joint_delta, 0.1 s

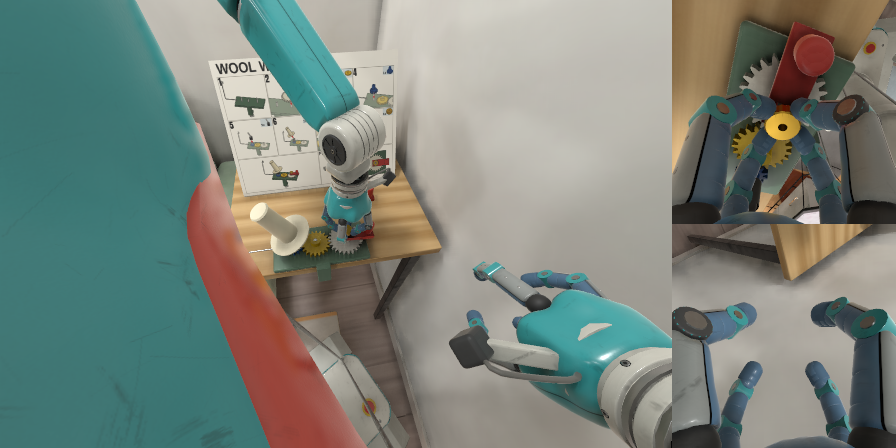R joints -4 2 -45 119 0 -74 43, 316 11 954, 46 46 -76, 88 -12 46, 56, tips 0 -35 123, 34 0 123, 0 34 123, -34 0 123. L joints 48 51 -98 106 49 -55 -151, 295 263 816, 0 0 -100, 62 -78 0, 19, tips 0 16 121, 17 0 121, 0 -17 122, -15 0 121. Torso joints 617. Base. Head 54 54. Camera 119 59 1206, 35 47 -81, 81 -59 0

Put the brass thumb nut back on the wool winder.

R500500500500500500500501t500500500i500500500m500500500r500500500 L500499501499500500503485t500476484i467500475m500535473r532500476 B500500500
